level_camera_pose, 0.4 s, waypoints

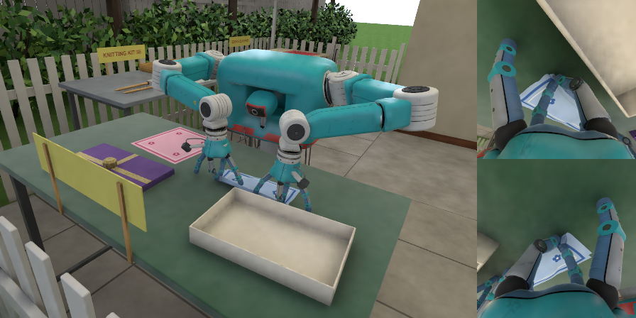R -42 463 814, 4 100 -2, 47 0 88, 0, tips 0 -2 124, 76 0 122, 0 10 124, -79 0 121. L 138 466 703, -3 100 2, -46 1 -89, 0, tips 0 6 124, 76 0 122, 0 -6 124, -76 0 122. Base. Camera 1284, 2 44 90, 100 -5 0
R489616454504600498547500588000t500500500i500500500m500500500r500500500 L535616426497600502454501411000t500500500i500500500m500500500r500500500 B500500500

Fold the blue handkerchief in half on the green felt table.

R489616454504600498547500588023t500482499i517500490m500509499r486500490 L535617426496600502453500412023t500514499i520500487m500486499r480500487 B500500499
